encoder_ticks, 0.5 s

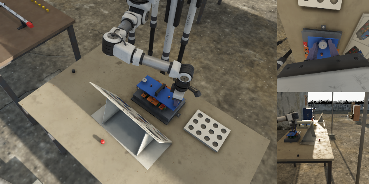R joints -13 100 -94 99 -81 85 4, 476 461 912, 0 0 -100, 95 31 0, 35. Torso joints 625. Base. Camera 1097 677 1839, -47 -35 -81, -64 77 3
1897,3185,978,3180,1129,3011,2092,35,625,0,0,2048

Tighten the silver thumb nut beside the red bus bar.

1899,3156,1003,3180,1105,3039,1363,35,625,0,0,2048
